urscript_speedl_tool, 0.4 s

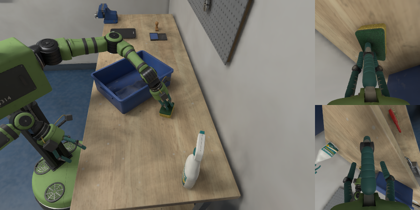R -312 714 388, 58 81 -3, -81 58 4, 80. L 84 763 696, 47 88 -2, -88 47 6, 23. Camera 1690, 2 74 67, 100 -3 0

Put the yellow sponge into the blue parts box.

speedl(in_tool([0.000, 0.000, 0.000, 0.00, 0.00, 0.00]), a=5) # right
rq_move(56) # right
speedl(in_tool([0.001, 0.003, -0.001, -0.01, 0.00, 0.00]), a=5) # left
rq_move(196) # left
